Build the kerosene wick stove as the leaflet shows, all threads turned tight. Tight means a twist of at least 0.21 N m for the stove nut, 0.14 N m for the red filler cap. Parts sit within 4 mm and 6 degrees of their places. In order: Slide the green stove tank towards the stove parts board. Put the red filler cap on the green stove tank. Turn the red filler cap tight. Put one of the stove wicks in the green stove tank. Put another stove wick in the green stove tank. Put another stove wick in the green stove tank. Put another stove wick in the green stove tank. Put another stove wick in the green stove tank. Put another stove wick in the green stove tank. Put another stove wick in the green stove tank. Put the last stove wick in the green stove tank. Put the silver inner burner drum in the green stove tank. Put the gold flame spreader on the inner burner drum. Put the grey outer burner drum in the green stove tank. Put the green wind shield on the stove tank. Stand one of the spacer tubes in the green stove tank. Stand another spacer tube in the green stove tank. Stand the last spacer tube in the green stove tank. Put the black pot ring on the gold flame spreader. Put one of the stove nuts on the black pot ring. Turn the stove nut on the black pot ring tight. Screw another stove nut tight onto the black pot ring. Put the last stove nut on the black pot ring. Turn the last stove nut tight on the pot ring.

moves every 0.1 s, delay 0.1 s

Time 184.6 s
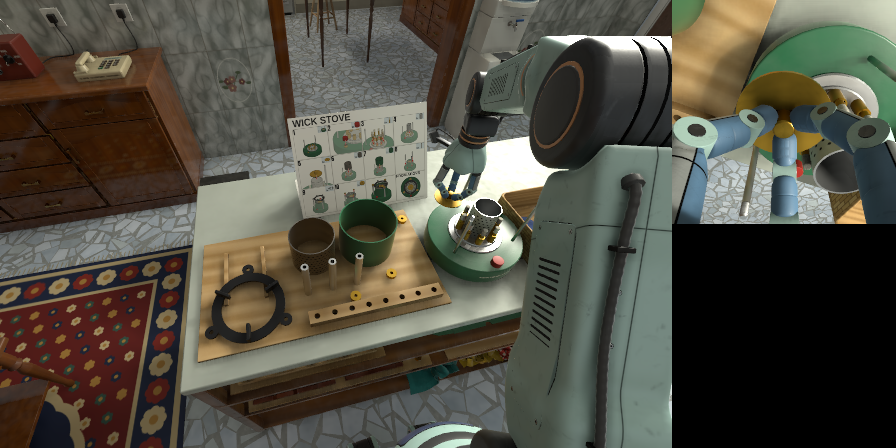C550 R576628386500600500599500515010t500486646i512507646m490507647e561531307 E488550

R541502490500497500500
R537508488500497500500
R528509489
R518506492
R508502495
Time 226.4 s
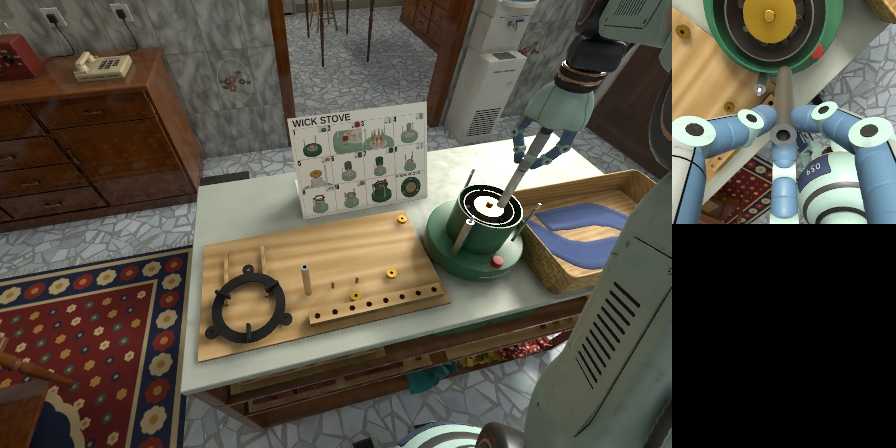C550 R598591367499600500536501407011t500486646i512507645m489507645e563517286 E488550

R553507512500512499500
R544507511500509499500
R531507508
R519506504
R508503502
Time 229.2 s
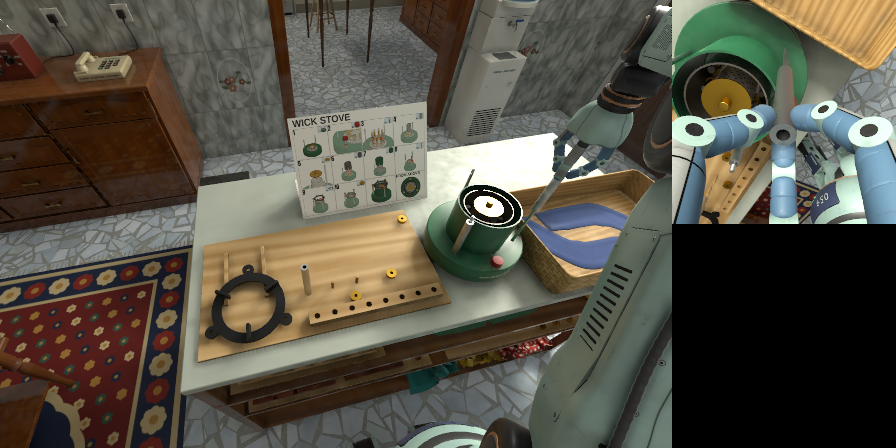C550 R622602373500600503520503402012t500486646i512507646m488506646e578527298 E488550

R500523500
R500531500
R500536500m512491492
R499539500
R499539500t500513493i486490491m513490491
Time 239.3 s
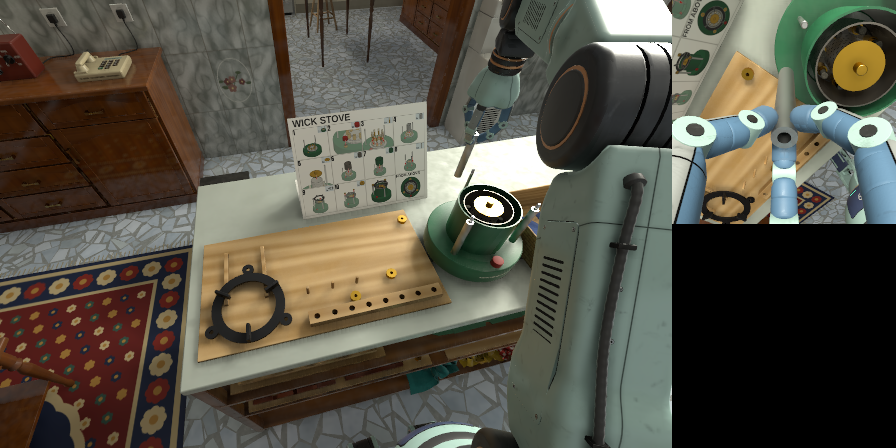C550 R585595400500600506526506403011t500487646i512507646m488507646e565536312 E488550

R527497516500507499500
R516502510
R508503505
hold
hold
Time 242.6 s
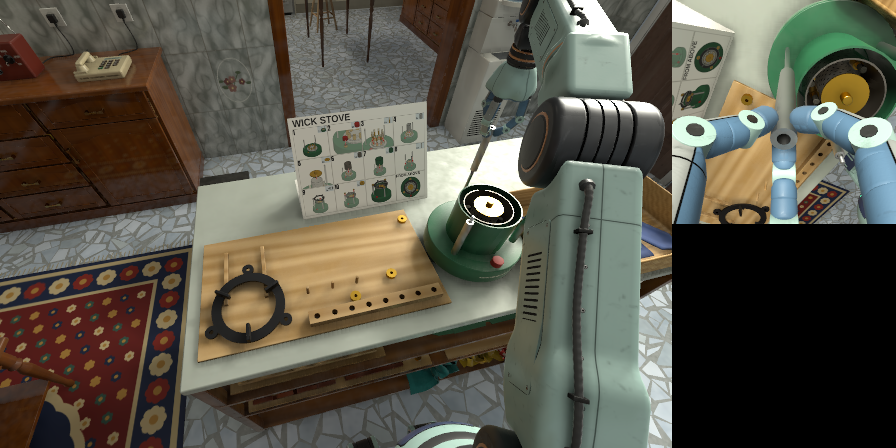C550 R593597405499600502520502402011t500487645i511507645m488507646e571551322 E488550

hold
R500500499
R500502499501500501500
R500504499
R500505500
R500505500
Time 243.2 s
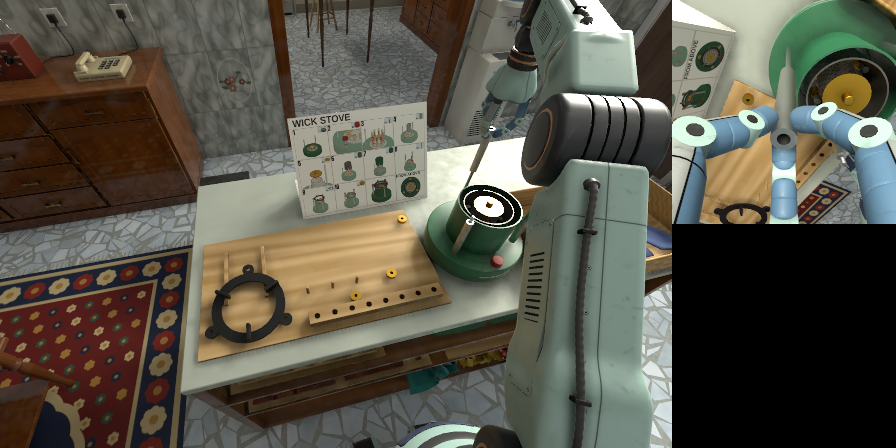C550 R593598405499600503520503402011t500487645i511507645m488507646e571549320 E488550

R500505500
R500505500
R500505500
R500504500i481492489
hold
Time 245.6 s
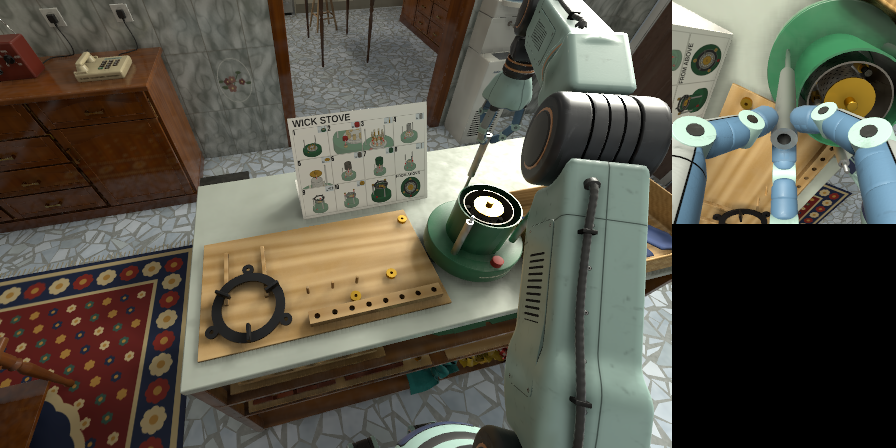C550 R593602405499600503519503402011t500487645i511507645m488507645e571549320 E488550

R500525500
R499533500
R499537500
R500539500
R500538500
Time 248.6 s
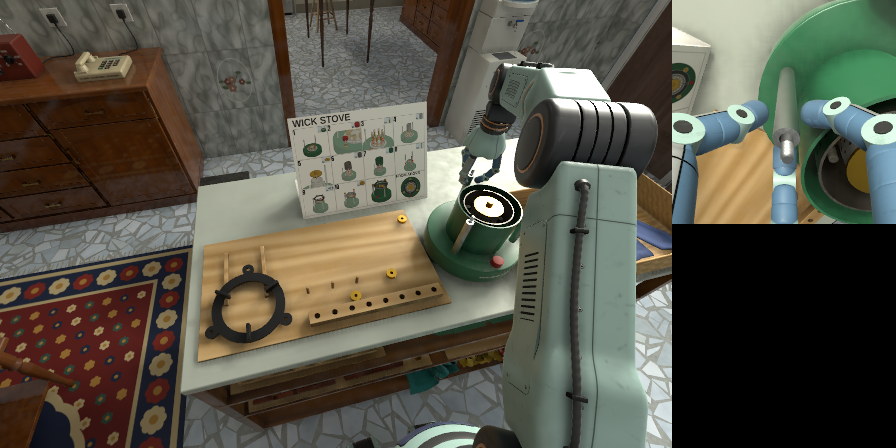C550 R593633405499600503519503402027t500479647i519511646m482511646e571551322 E488550

R497474499500499500500
R493464498t500498500i501500500m499500501
R487464495500492500500t500486500i512506500m488506500
R481472492499482500500t500475500i522512500m478512500
R476481491499474500500t500466500i530517500m470517500
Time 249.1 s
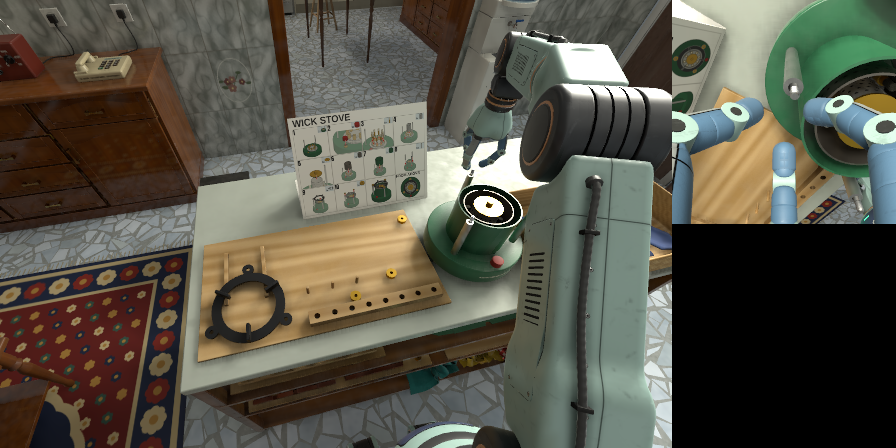C550 R589617404499600503528503404039t500471647i524514647m477514647e569546319 E488550

R474488490499468500500t500463500i534519500m466520500
R473494489499465500500t500465500i533519499m468518500
R473497489499464500500i524514499m476514499
R474501490499465500500t500489500
R473505490500465500500t500493499
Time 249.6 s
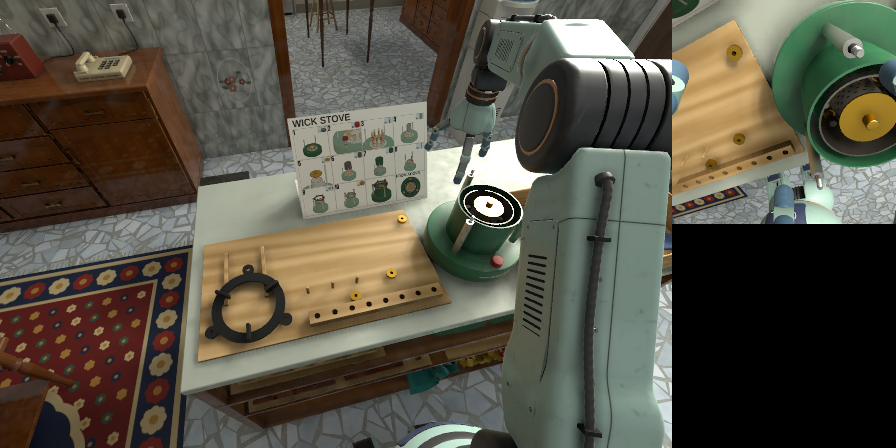C550 R574612398499600501579501439141t500422647i569539647m432539647e562537313 E488550

R473508490500465500500
R473508489499465500500t500498499
R473509489499465500500t500501500
R474509490500465500500
R473510489500464500500
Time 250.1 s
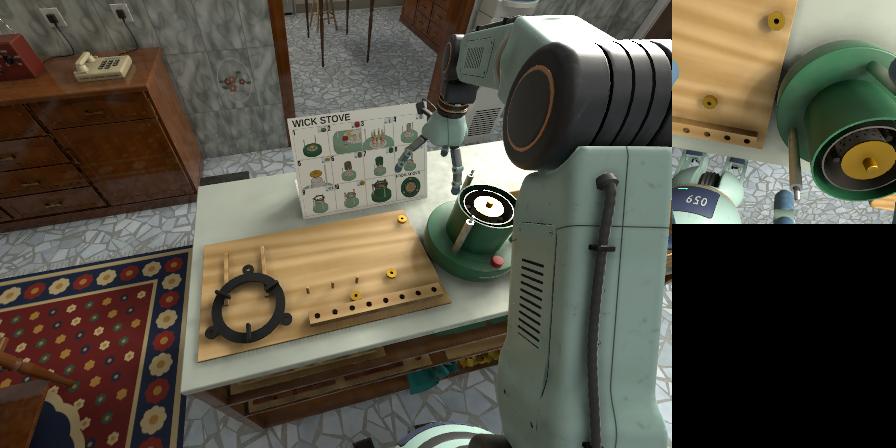C550 R558617392500600500600500507142t500418646i571541647m429541646e554532308 E488550

R473509489499464500500
R473509489499465500500
R473509489500465500500
R473509490500465500500
R473509489500464500500
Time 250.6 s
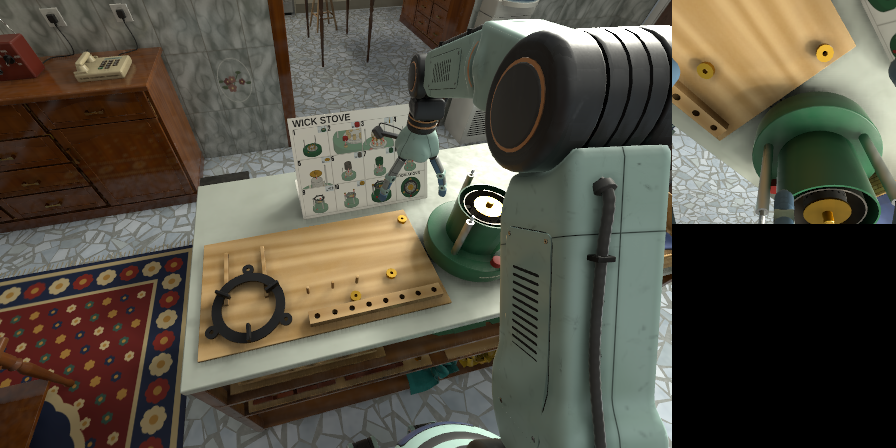C550 R543622386501600500573499568142t500419647i571541647m429541646e547529305 E488550

R473509489500464500500
R473509489500465500500
R473509489500465500500
R473509490500464501500
R474509489500465501500
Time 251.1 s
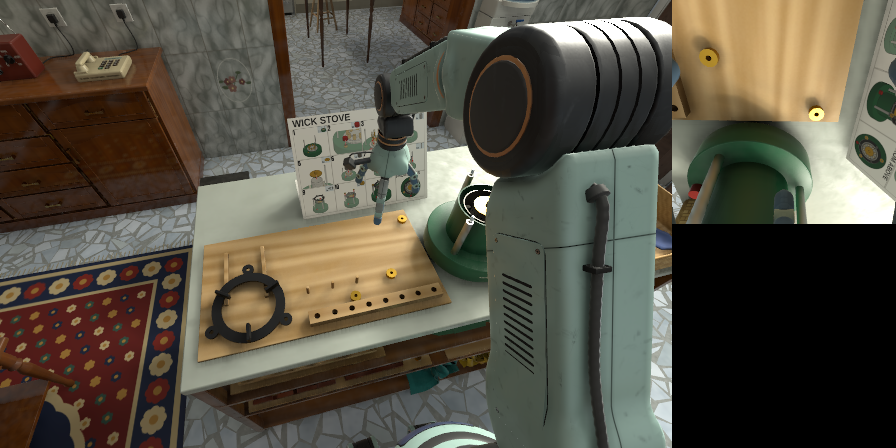C550 R528628380501600501514499599142t500419647i571541647m429541646e542527302 E488550

R474509489501465500500
R473509489501464500500
R473509489500465501500
R473509489500465501500
R473510489500465500500
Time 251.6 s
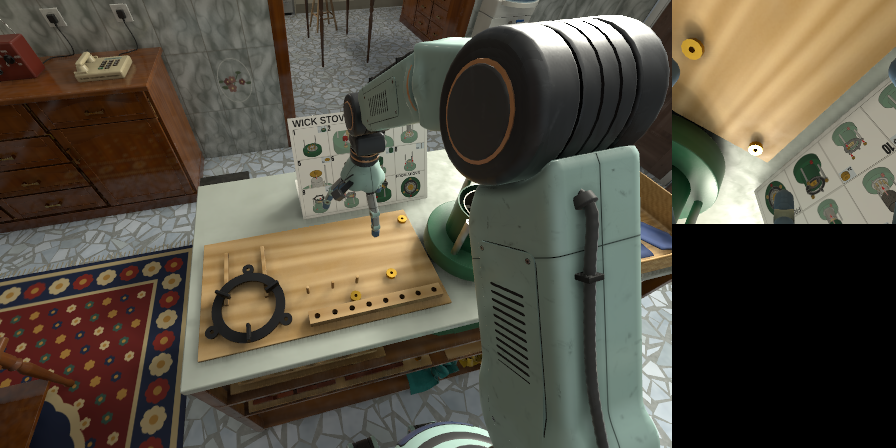C550 R514632374499600503450497586142t500419647i571541647m429541646e536527300 E488550

R473509490500464501500
R473509490500464501500
R474509489500465501500
R474509489500465501500
R473509489500465501500
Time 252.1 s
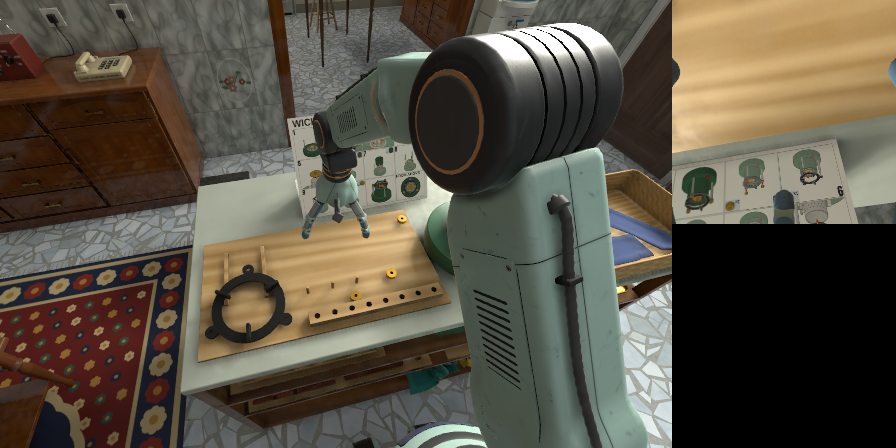C550 R499637368497600502407496536142t500419647i571541647m429541646e530528300 E488550

R473510489500464501500
R473510490500464501500
R473509490500465501500
R473509489500465501500
R473509489500465501500
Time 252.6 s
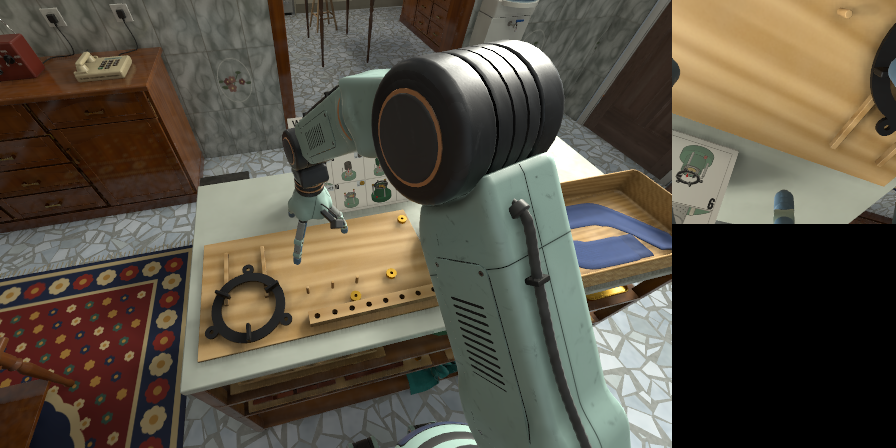C550 R486642363496600500403496476142t500419647i571541647m429541646e525531301 E488550

R474509490499465501500
R473509490499464501500
R473509489500465501500
R474509489500465501500
R481507492500474500500
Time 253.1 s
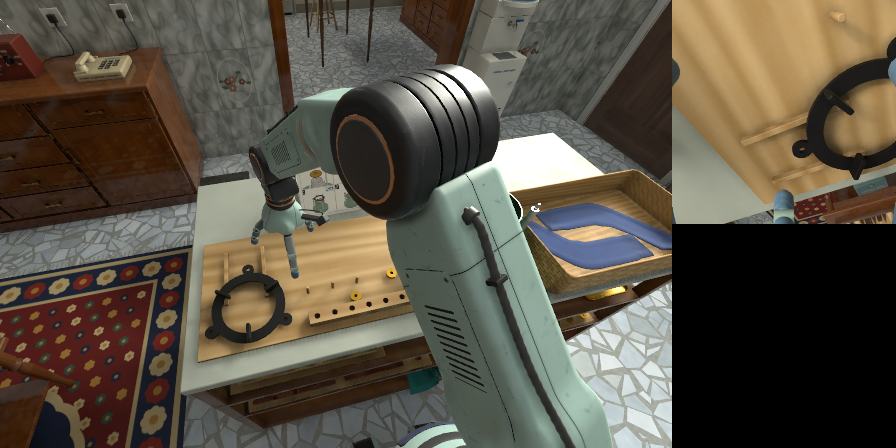C550 R469648356496600496445495417142t500419647i571541647m429541646e515536302 E488550

R491503497500489500500
hold
hold
R499501499500498500500
R489504495499485500500
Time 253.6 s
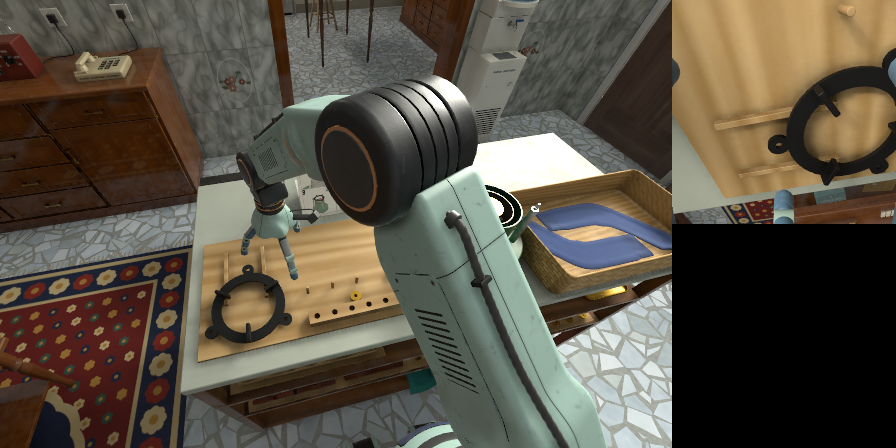C550 R467649355497600496454495411142t500419647i571541647m429541646e513538302 E488550

R478507492499471501500
R473510490499466501500
R472510489499466500500
R471510488500472500500
R470510488500480500500
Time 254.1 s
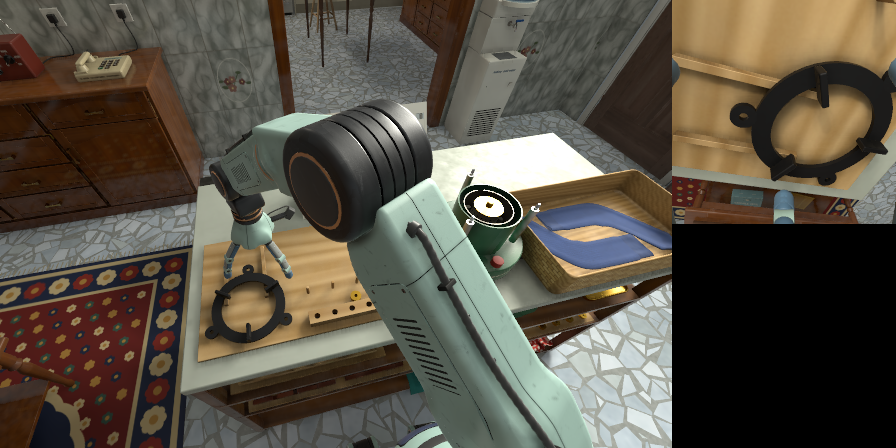C550 R453653350500600493509493401142t500419647i571541647m429541647e504545302 E488550

R475509490500490500500
R483506493500497501500
R492503496
R497501499
hold
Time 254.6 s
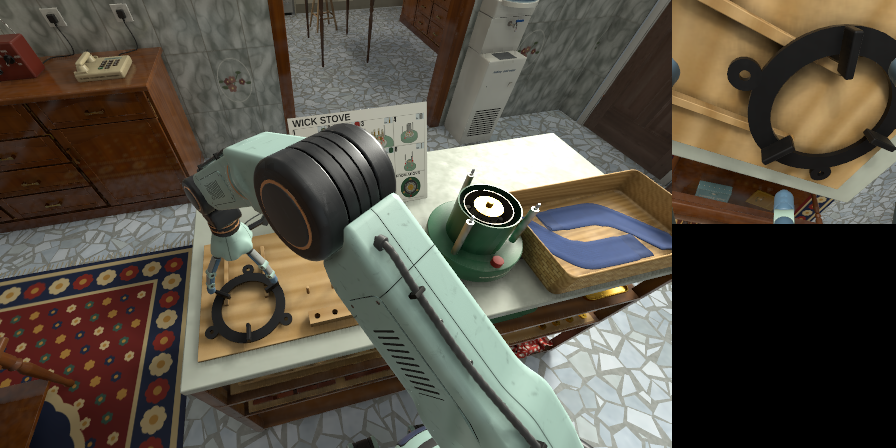C550 R445656347500600493519493402142t500419647i571541647m429541647e499548301 E488550

hold
R501506499
R501514499
R501522499
R501525499
R501521499
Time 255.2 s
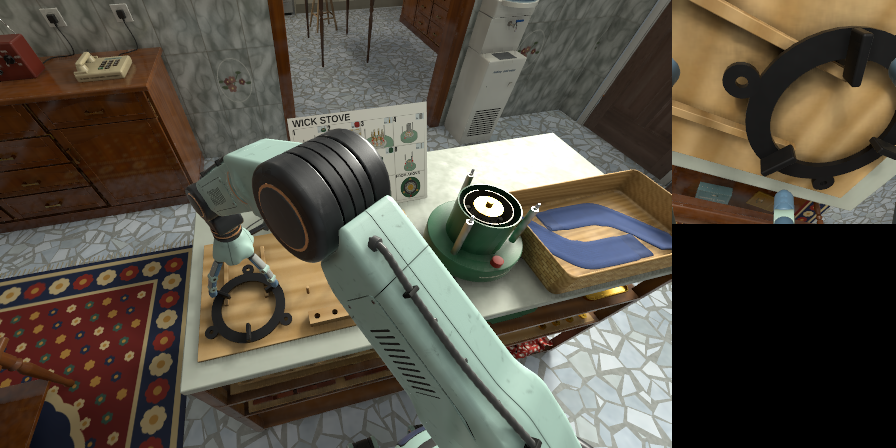C550 R445662346500600493519493402142t500419647i571541647m429541647e498551302 E488550

R500515499t500505500i496498500m505497500
R500507500
Rt500505500
Rt500504500i497498500m504498500
Ri497498500m499500500
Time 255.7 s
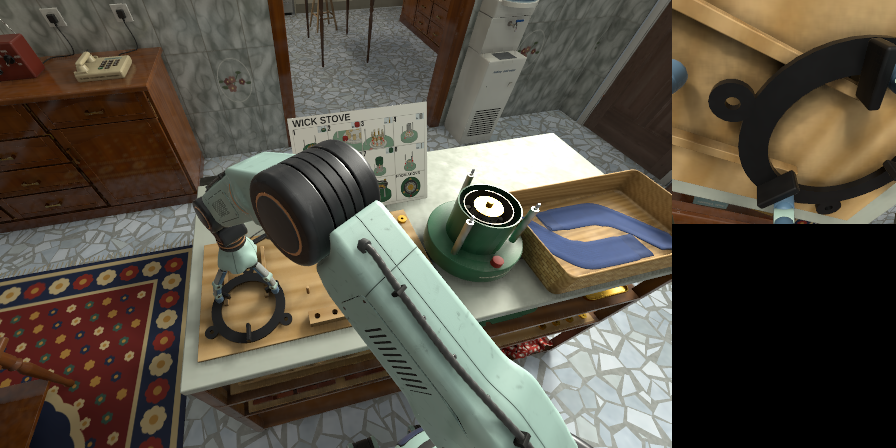C550 R445668346500600493519493402138t500424647i567539647m434538647e497554304 E488550

Rt500502500i496498500m499500500
Rt500502500i501501500
Rt500503500i502501500
hold
Rt500502500
Rt500502500
hold
Rt500500501i495497502m505497502
Rt500511502i481488504m520489504
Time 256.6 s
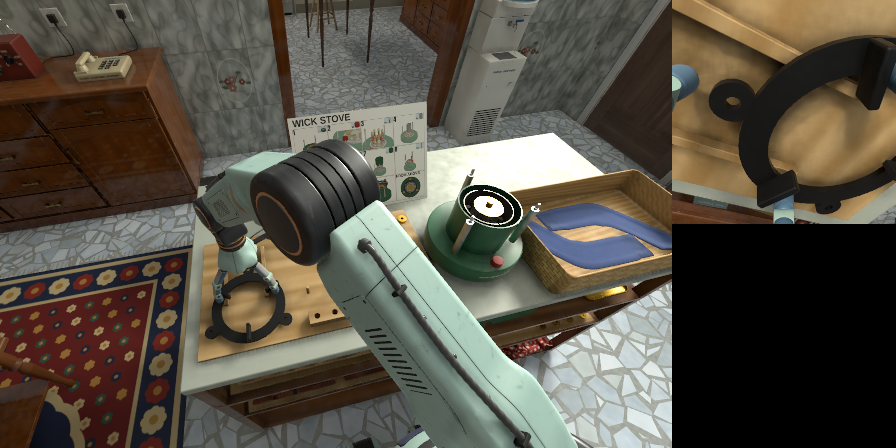C550 R445668346500600493519493402133t500431647i567539647m433538646e497554304 E488550

Rt500524502i464479503m537479503
Rt500533499i453472498m547472497
Rt500531498
Rt500533498i465475497m538474496
Ri467474497m534473496
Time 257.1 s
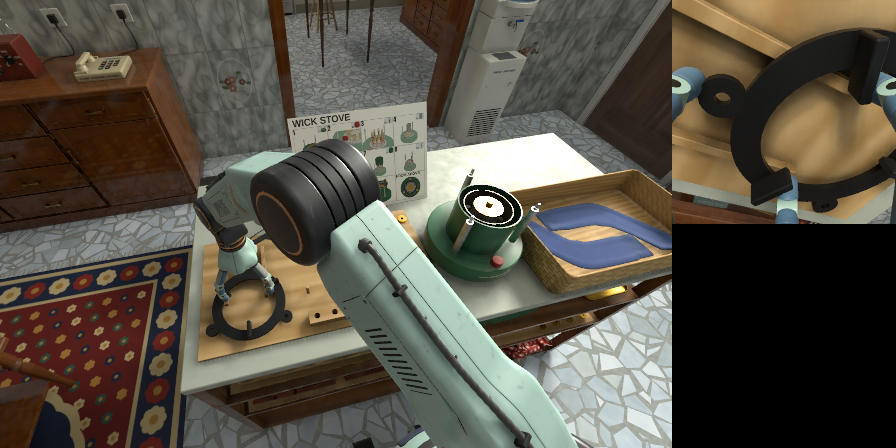C550 R445668346500600493518493402112t500434648i553534650m447535649e497554304 E488550

R500501501500500500500i468474497m533472496
Ri469474497
R499500501m533470496
R499499501
R500498500t500534498i470477497m532469496
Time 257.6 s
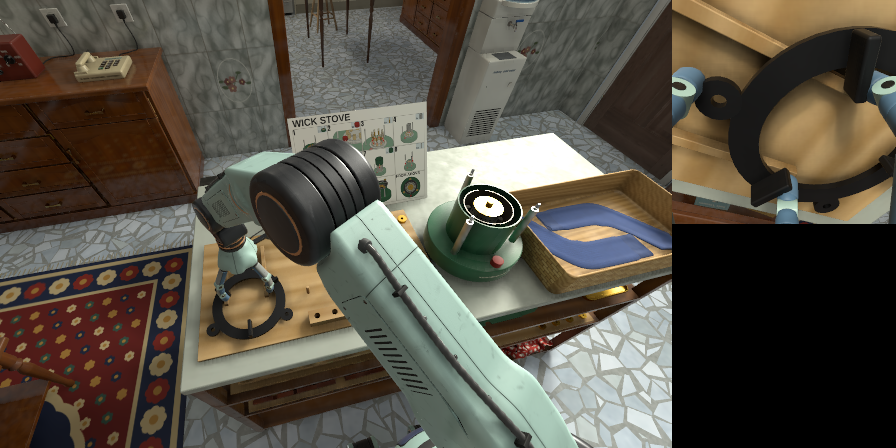C550 R445668346500600494518494402111t500434648i552531650m447535649e497554304 E488550

R500497500t500535498m531468496
R500495501
R500493501i472478497m531468496
R500490500
R500487499t500536498i474480497m532468496
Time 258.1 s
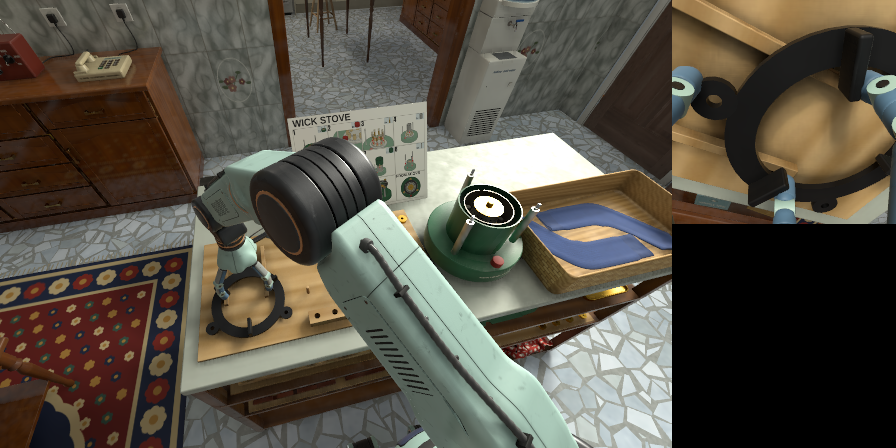C550 R445667346500600494518494402110t500433648i551528651m445532649e497553303 E488550

R500483499
R503476500i476480497m531468495
R511470502498502500500
R523468504498505500500
R538471507498511500500i478480497m531467495
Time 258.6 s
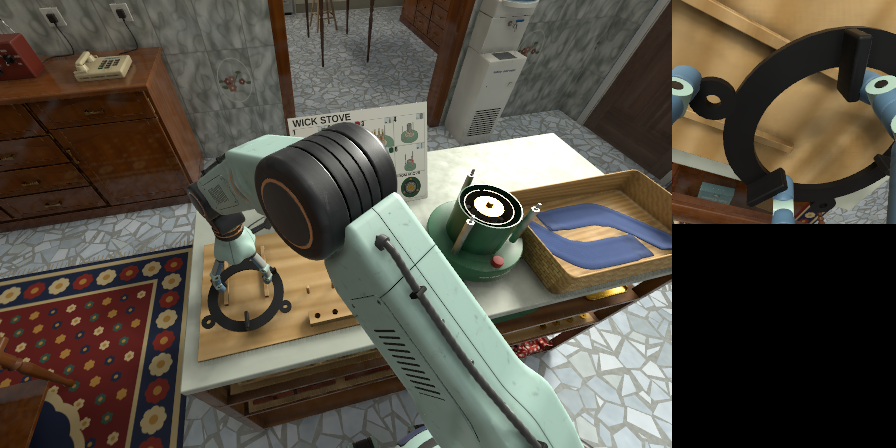C550 R447657346499600494517494402110t500432648i550528651m444531649e501547301 E488550

R550473510498518499500
R557477511498521499500i479481497
R561478511498523499500
R563479511498524499500t499536499i481481498m530467495
R562479512498524500500
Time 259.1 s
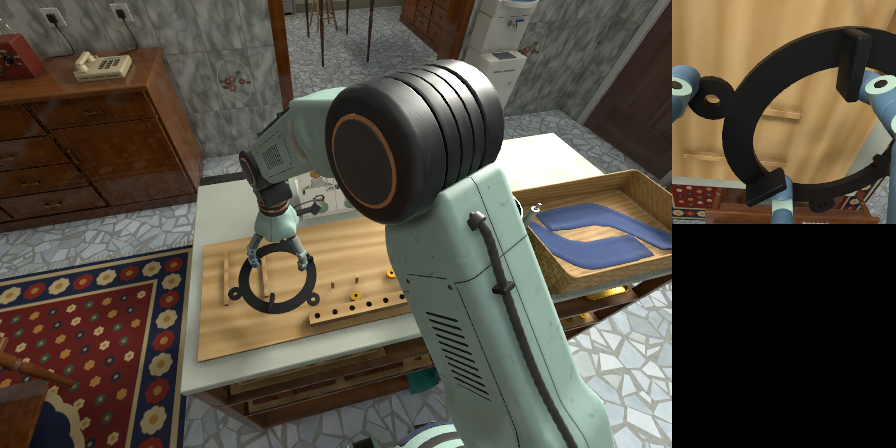C550 R474644351497600493485493401110t500431648i550527651m444530649e518532299 E488550

R561479512497523500500
R562479512497524500500t499537499i483482498m530466495
R562480512498524499500
R562479511498523499500
R562479511498523500500t499537499i485482498m529466495
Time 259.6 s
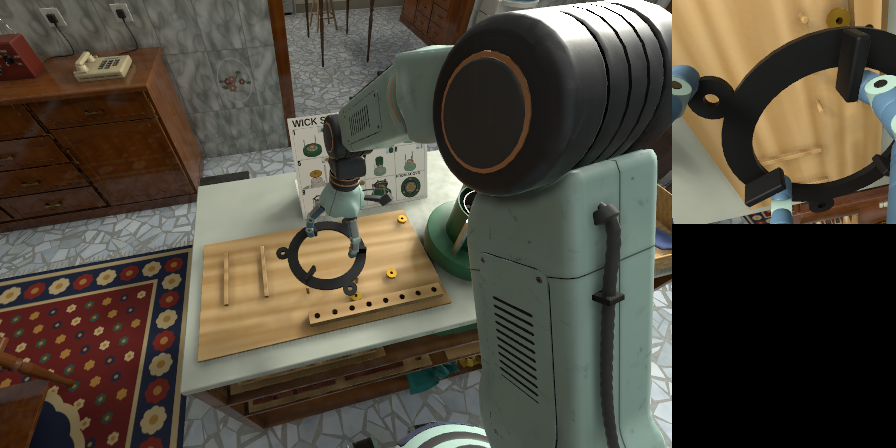C550 R507634358494600493443491418110t500431648i550527651m444530649e536523295 E488550

R562479512498524501500
R561480512498524501500
R562479512499523500500t499537499i486482498m529465495
R561479511499523500500
R562479511499524501500t499537499i487482498m529466495
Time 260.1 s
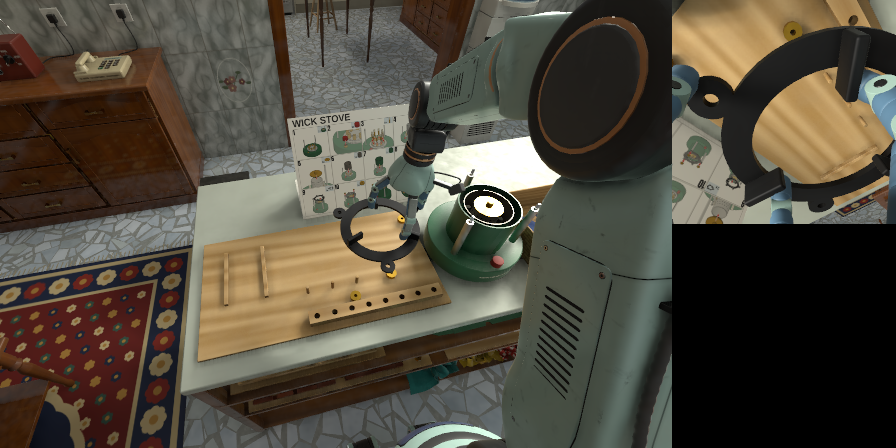C550 R544623364490599495411489455111t500431647i550527651m444529649e552519291 E488550

R561481512499523501500
R563484512499524501500t499538499i488482498
R563491512499524501500
R563498512499524501500
R562501511500524501500
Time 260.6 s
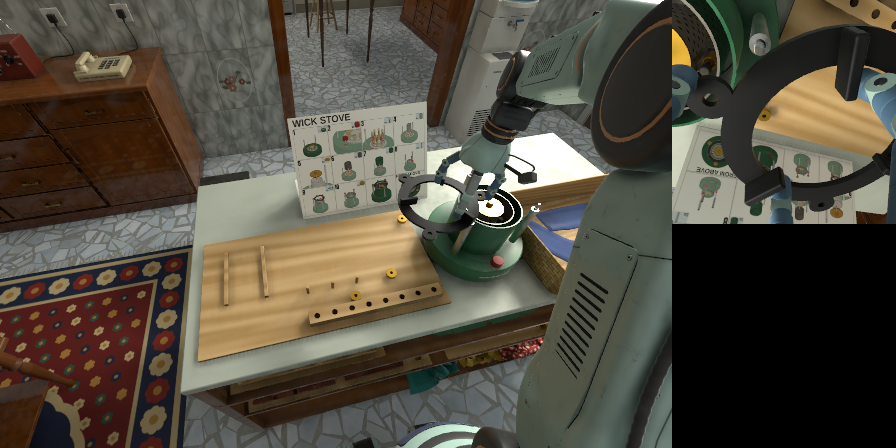C550 R575615370487599499401487494111t500430647i551526651m444529650e561521294 E488550

R560502511501522501500t499538499i489482498
R553503509500516501500t499539499
R544504508500510501500t499539499i489481498
R530504506501505501500t499539499m528467495
R518504503t499539499i490482498
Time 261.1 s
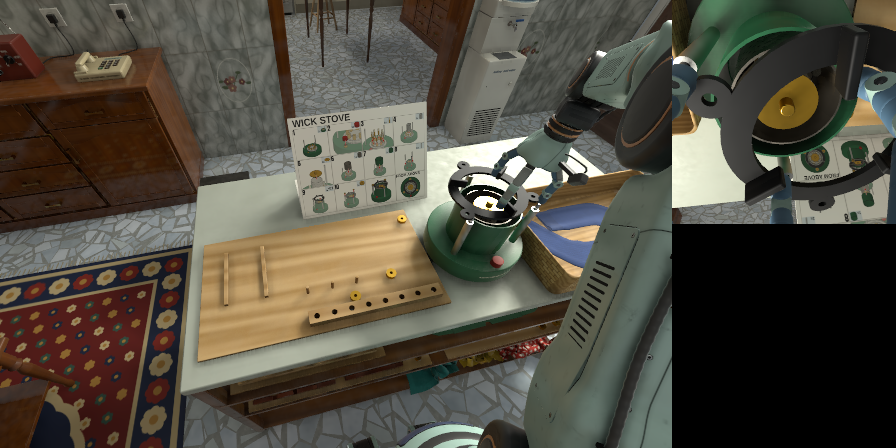C550 R607618376486599503405486529111t500430647i552525651m444529650e577530302 E488550

R508502501t499539499
Rt499539499i490482498
Rt498540499
Rt498540499
Rt498540499i490482498
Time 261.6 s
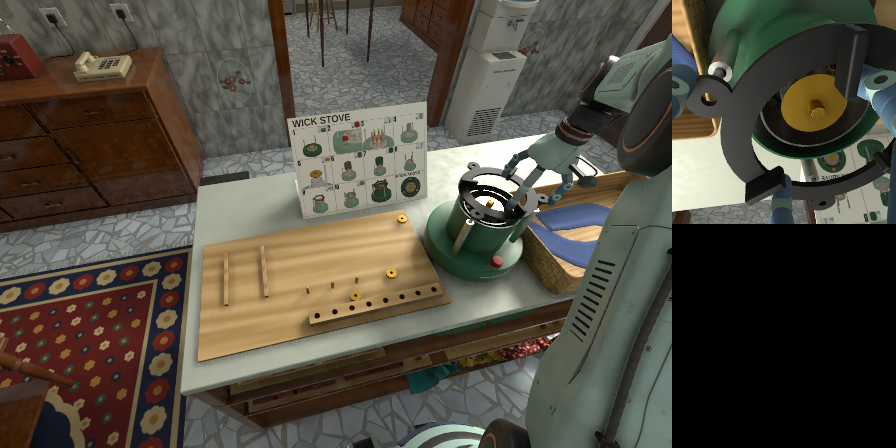C550 R610620377486599504406486530111t500430647i552525650m445529650e578531303 E488550

Rt498540499
R500500499501501502500t498540499
R499502498501504503500t498540499i491482498
R499502498500505503500t498540499m527467495
R500500499t498540499
Rt498540499
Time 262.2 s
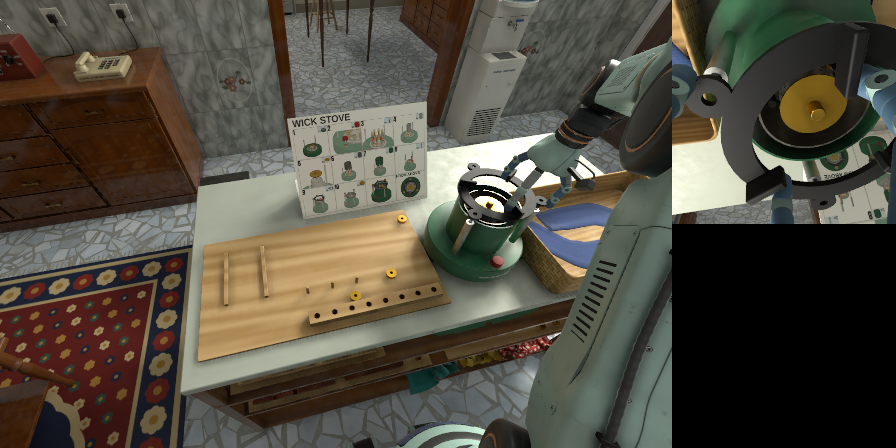C550 R610621376485599505407484534111t500430647i553524650m445529650e578531303 E488550

Rt498540499
Rt498540499
Rt498541499
R499499500t498541499
R499501500500501501500t498541499
R500503499t498541499
R500503499t498541499
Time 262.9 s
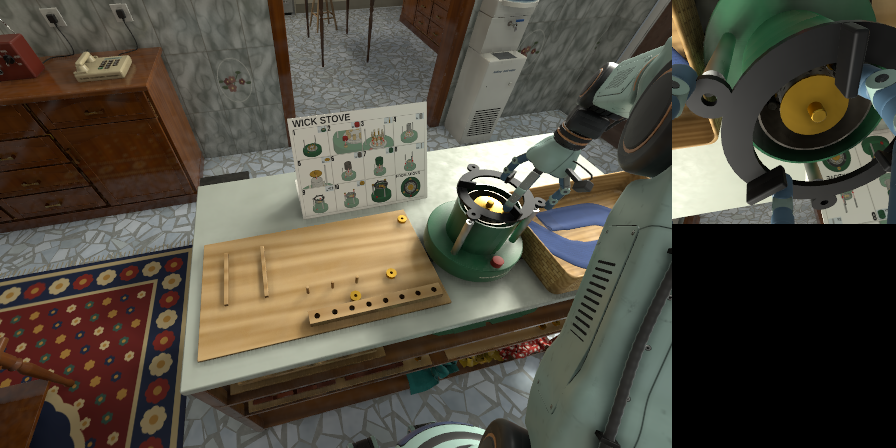C550 R610622377485599504408484535111t500430647i553524650m446530650e579532303 E488550

R500505499t498540499
R500496501t498541499
Rt498541499
Rt498541499
Rt499541499
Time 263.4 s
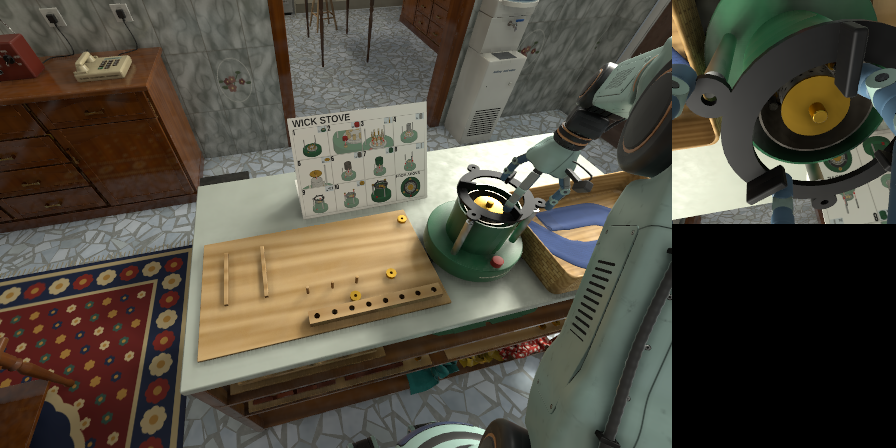C550 R610622377485599504408484535111t500429647i554524650m446530650e579532303 E488550

Rt499541499
Rt499541499i489483499
R500497499t499541499
Rt499541499
R500497500t499541499
R500497501t499541499
R500498501t499541499
R500501500t499541499
R500503500t499541499
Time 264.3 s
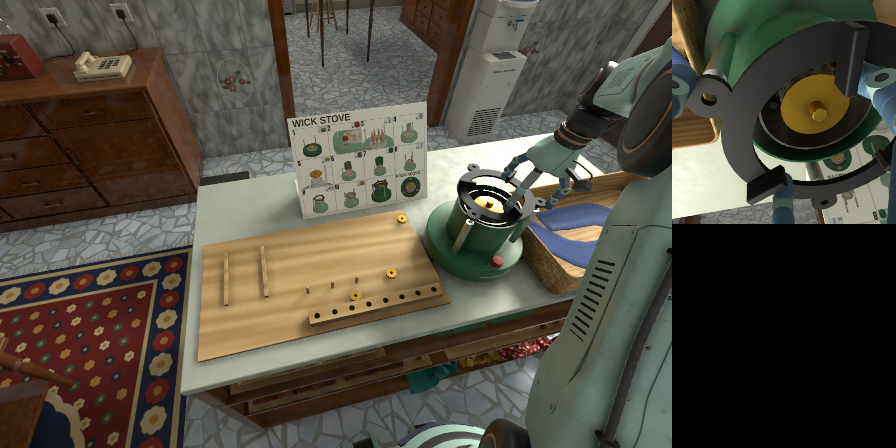C550 R610622377485599504408484535111t500429647i554524650m446530650e579532303 E488550

R500505500
R500498500
hold
hold
hold
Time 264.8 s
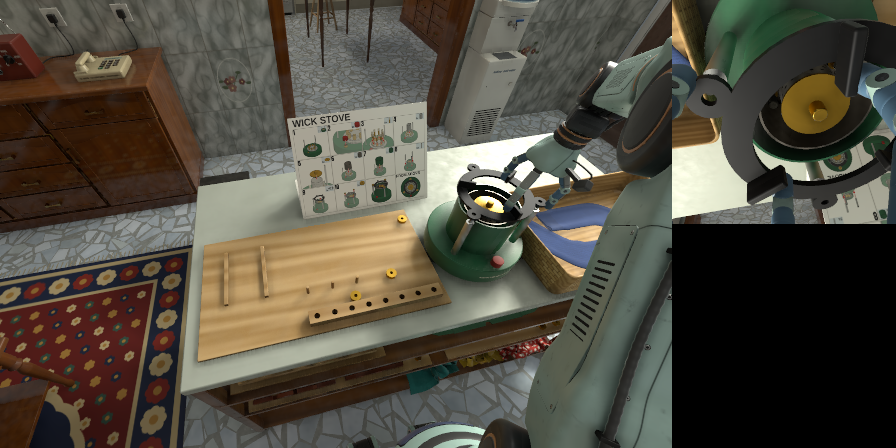C550 R610622377485599504408484535111t500430647i554524650m446530650e579532303 E488550

Rt499541499i488484499m525466495
hold
R500498499
R500497499
R500496499
R500496498501501501500
R501498498
R501501498
R500503499
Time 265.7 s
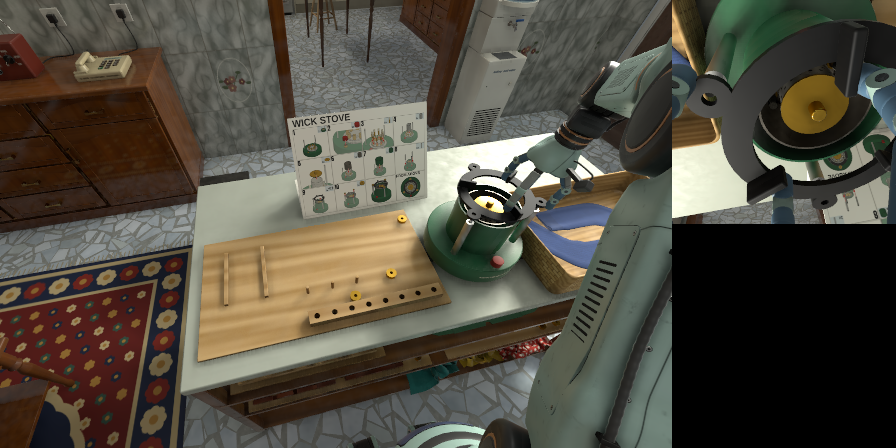C550 R610621376485599505408484536111t500430647i554524650m446530650e579531303 E488550

R500504500
R500503500
R500503499t499541499i487484499
R500503499
R500504500
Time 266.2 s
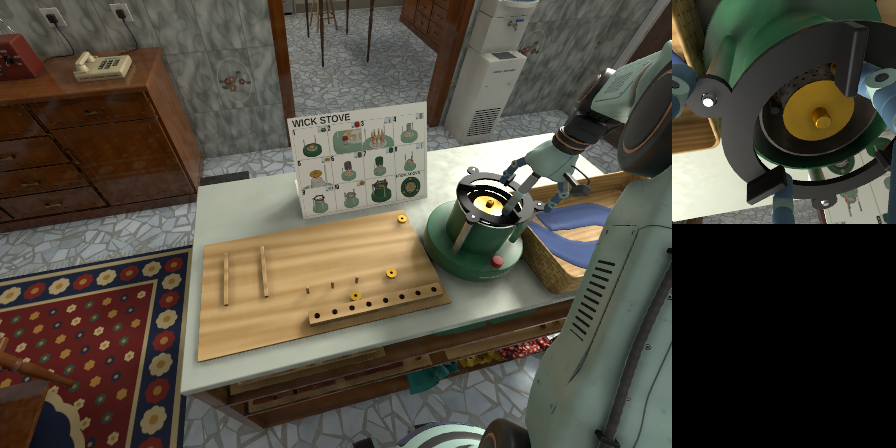C550 R610624376485599505408484536111t500430647i554524650m446530650e579532303 E488550

R500504500
R500504499
hold
hold
hold
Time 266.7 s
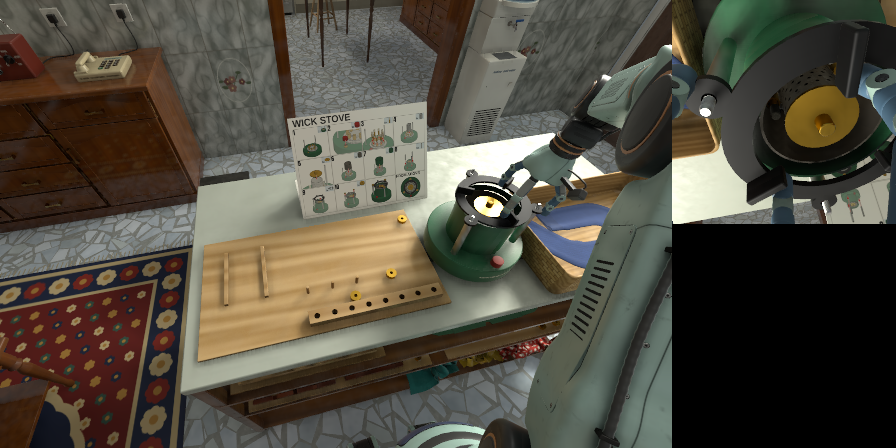C550 R610626376485599505408484536111t500430647i553524650m446530650e579533304 E488550

R500498500
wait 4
Rt499541499i486485499
hold
hold
hold
R500500500500500500500t499521502i493492500m515483500
Rt500499500i500499500m500500501
Rt500498500i502501501m498501501
Rt500496500i504502501m496502501
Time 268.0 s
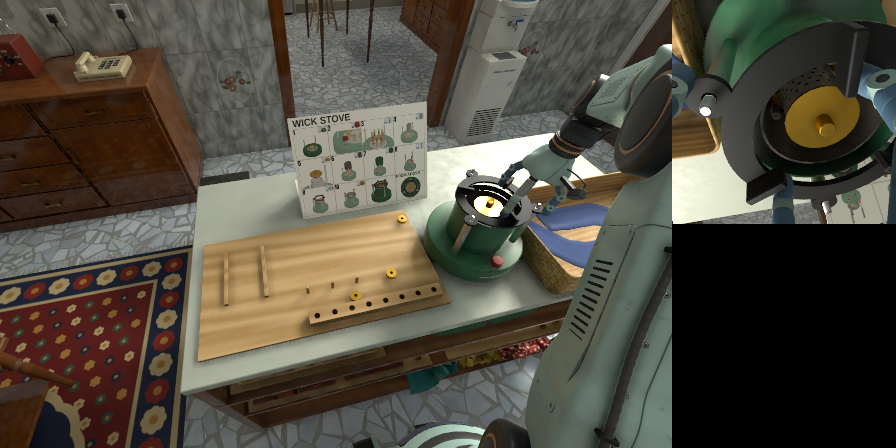C550 R610626376486599505408485536114t500428647i554525650m445531650e579533304 E488550

Rt500490499i512508500m489506499
Rt500482495i519515494m477513491
Rt500488496i515514494m474515487
Rt500495498m487508493
Ri504505497m499501499
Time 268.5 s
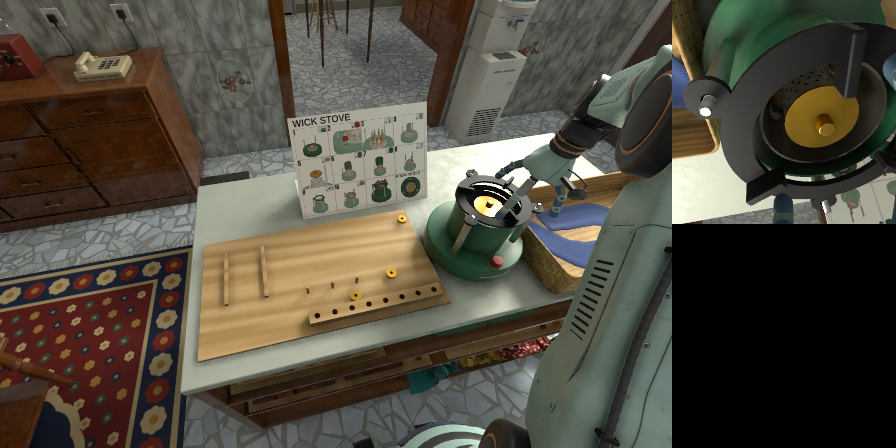C550 R610626376485599505408484536142t500412643i572540646m421545642e579533304 E488550

Ri502503498
Rt500501501i502502499
hold
R500496500t500501500
R500489500
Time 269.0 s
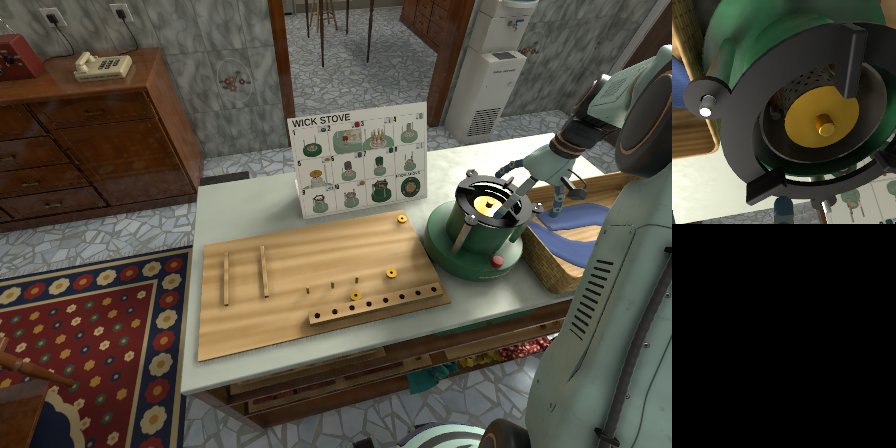C550 R610626376485599505408484536142t500413644i575543644m424543644e579533304 E488550

R497479501500499500500
R491470504500496500500
R483469508500490499500t500512503i488493502m510495503
R474476512499482498500
R468484515499477498500
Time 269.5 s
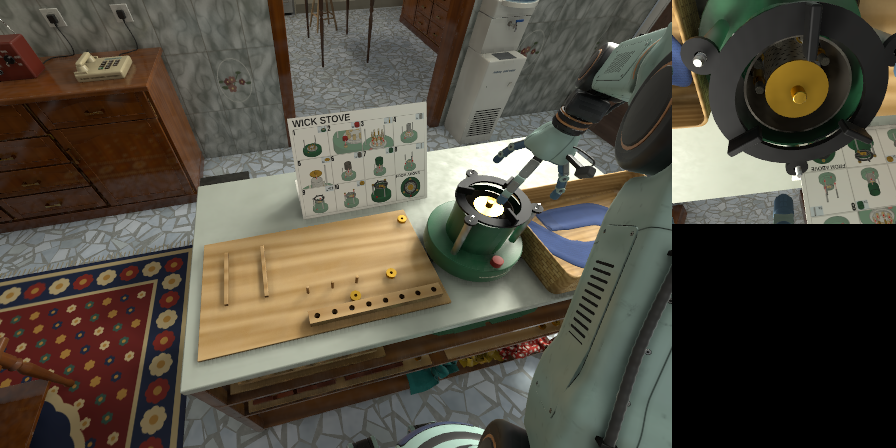C550 R603612379486599502403486521140t500422646i566538646m431540646e575530303 E488550

R465490516500475498500i489494500m512493500
R465494516500473497500t500502500i489494500m511494500
R465497515501474497500t500508500i489494500m510494500
R464501516501474498500t500509500i489494500m510494500
R465505516501474498500t500509500i489494500m511494500
